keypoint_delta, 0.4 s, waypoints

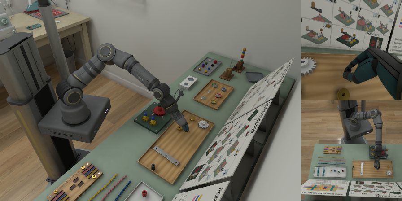R 171 775 713, 41 90 14, 31 0 -95, 4, tips 13 26 104, 14 49 105, 6 37 54. Base. Camera 826, 0 65 76, 100 0 0

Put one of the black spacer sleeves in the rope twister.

R427452540496499504497499514t501511496i501490497m500500499 B500500500
